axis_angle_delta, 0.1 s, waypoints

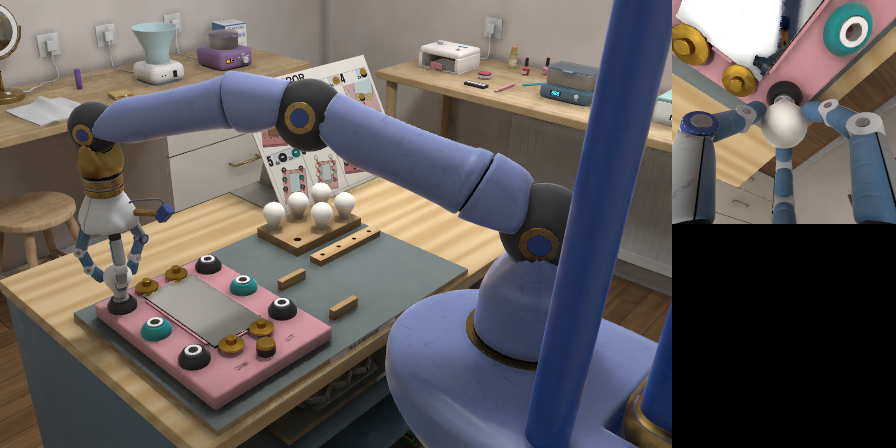R 602 304 103, 1 0 -100, -18 98 0, 39, tips 0 -27 146, 23 14 146, -24 14 146. Base. Camera -315 753 696, 61 -64 -46, -72 -69 1

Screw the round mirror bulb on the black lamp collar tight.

position: 0.0 0.0 0.0; rotation: 0.00 0.00 -1.00 52.6; gripper: 2.5; thumb: 0.0 1.4 -0.5; index: -1.5 -0.9 -0.7; middle: 1.6 -0.9 -0.7
base: 0.0 0.0 0.0
